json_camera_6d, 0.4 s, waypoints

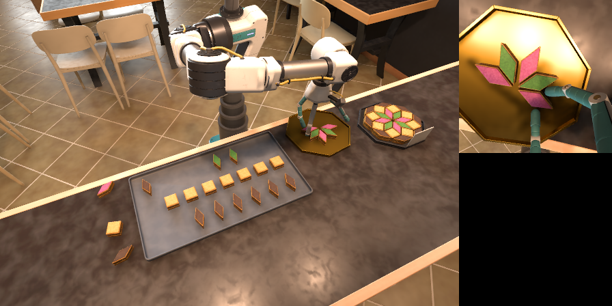R 291 -89 970, 4 65 76, -99 14 -6, 111, tips 0 -138 177, 21 12 200, -21 12 200. Base. Camera 721, -4 -64 -77
{"arm": {"position": [0.291, -0.089, 0.970], "rotation": [0.144, 0.752, -0.643, -0.989, 0.136, -0.062], "gripper": 0.111, "thumb": [0.000, -0.138, 0.177], "index": [0.021, 0.012, 0.200], "middle": [-0.021, 0.012, 0.200]}, "base": [0.000, 0.000, 0.000]}

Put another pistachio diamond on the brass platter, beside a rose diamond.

{"arm": {"position": [0.274, -0.107, 0.937], "rotation": [0.065, 0.761, -0.645, -0.997, 0.076, -0.011], "gripper": 0.111, "thumb": [0.000, -0.137, 0.178], "index": [0.020, 0.012, 0.200], "middle": [-0.020, 0.012, 0.199]}, "base": [0.000, 0.000, 0.000]}
